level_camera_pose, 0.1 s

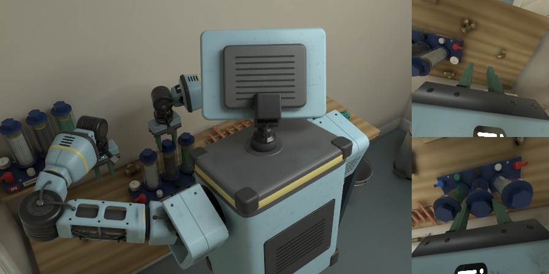R -167 972 1051, -1 100 0, -84 -1 -55, 52. L -351 926 850, -1 100 0, -84 0 -54, 30. Base. Camera 1190, -1 67 75, 100 2 0
R458743513499600500416499445052 L412732462499600500416500446030 B500500500

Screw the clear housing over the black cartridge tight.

R458743513499600500444499417052
